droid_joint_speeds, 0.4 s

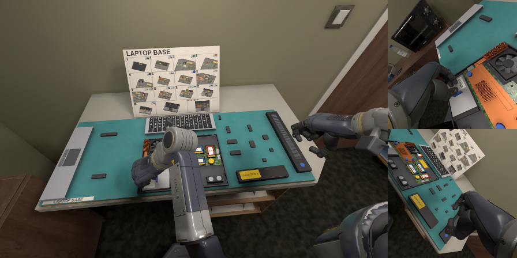R joints 88 55 -46 120 81 -105 -11, 350 -346 1040, 0 0 -100, 91 42 0, 13, tips 17 27 106, 17 66 108, 6 43 74, -10 40 66, -22 39 60. L joints -89 57 82 101 -96 -98 79, 365 117 896, 0 0 -100, 2 -100 0, 5, tips 15 -37 124, 24 -57 125, 6 -57 125, -10 -40 66, -22 -39 60. Torso joints 571. Base. Camera 109 -9 1429, 65 -6 -76, -9 -100 0

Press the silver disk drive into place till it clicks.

[0.00, 0.00, 0.00, 0.00, 0.00, 0.00, 0.00, 0.87, 0.000, 0.000, 0.000, 0.000, 0.000, 0.000, 0.000, 0.000, 0.000, 0.000, 0.000, 0.000, 0.000, 0.000, 0.000, -0.01, -0.01, 0.01, -0.01, 0.01, 0.00, 0.01, 0.92, -0.002, 0.003, -0.001, 0.000, 0.000, 0.000, 0.000, 0.000, 0.000, 0.000, 0.000, 0.000, 0.000, 0.000, 0.000, 0.000, 0.000, 0.000, 0.000]
